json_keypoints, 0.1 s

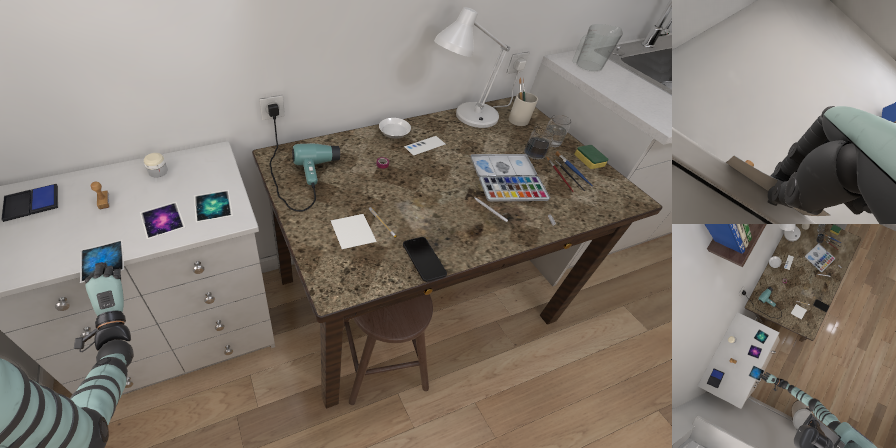R 518 125 807, 93 20 -31, 31 6 95, 0, tips 15 39 126, 21 50 126, 5 52 126, -11 40 62, -27 38 57. Base. Camera -228 -366 1711, 67 -12 -73, -15 -99 2
{"arm": {"points": [406.8, 101.5, 844.6, 515.2, 124.4, 797.4, 521.4, 125.6, 816.4], "thumb": [14.6, 38.9, 125.9], "index": [20.7, 50.5, 125.6], "middle": [5.0, 52.4, 126.0], "ring": [-11.4, 40.1, 62.2], "little": [-27.1, 37.7, 56.6]}, "base": [0.0, 0.0, 0.000]}

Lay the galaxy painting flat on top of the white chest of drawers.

{"arm": {"points": [406.8, 101.5, 843.7, 515.2, 124.4, 796.4, 521.4, 125.6, 815.4], "thumb": [15.6, 49.2, 123.1], "index": [20.8, 47.9, 124.4], "middle": [5.0, 49.5, 124.5], "ring": [-11.4, 40.2, 62.1], "little": [-27.1, 37.7, 57.0]}, "base": [0.0, -0.1, 0.000]}
